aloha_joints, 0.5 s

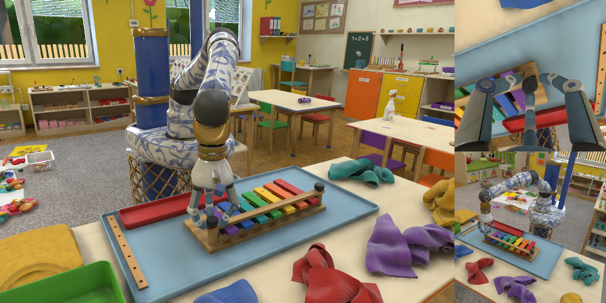R joints 9 56 -38 70 34 65 102, 566 -284 85, 0 -1 -100, -87 -50 0, 34, tips 0 -25 147, 22 13 147, -22 13 147. Torso joints 463. Base. Camera 1041 -670 466, -70 63 -34, 67 74 1
[0.155, 0.970, -0.659, 1.222, 0.586, 1.134, 1.778, 0.24, 0.000, -0.025, 0.147, 0.022, 0.013, 0.147, -0.022, 0.013, 0.147, 0.463, 0.000, 0.000, 0.000]

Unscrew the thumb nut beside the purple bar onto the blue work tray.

[0.142, 0.979, -0.687, 1.221, 0.610, 1.144, 1.923, 0.18, 0.000, -0.020, 0.147, 0.017, 0.010, 0.146, -0.017, 0.010, 0.147, 0.463, 0.000, 0.000, 0.000]
